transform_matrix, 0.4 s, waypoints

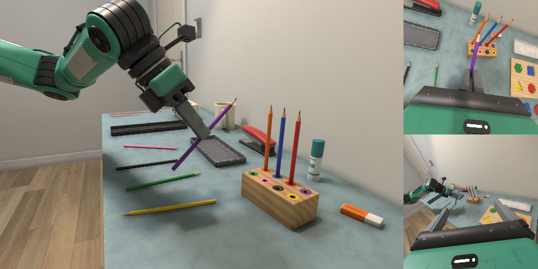R 507 -474 1104, 73 65 -22, 65 -75 -7, 110. L 704 -91 923, 58 -14 -80, -2 -99 16, 7. Camera 552 -484 1050, 34 89 -30, 93 -36 0
right matrix: 0.210 0.652 0.729 0.507 0.090 -0.755 0.650 -0.474 0.974 -0.071 -0.217 1.104; gripper: 0.110
left matrix: 0.814 -0.019 0.580 0.704 0.077 -0.987 -0.140 -0.091 0.576 0.159 -0.802 0.923; gripper: 0.007

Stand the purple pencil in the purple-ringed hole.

right matrix: 0.210 0.652 0.729 0.507 0.091 -0.755 0.649 -0.474 0.973 -0.070 -0.218 1.104
left matrix: 0.350 -0.204 0.914 0.750 0.000 -0.976 -0.218 -0.149 0.937 0.076 -0.341 0.936; gripper: 0.000
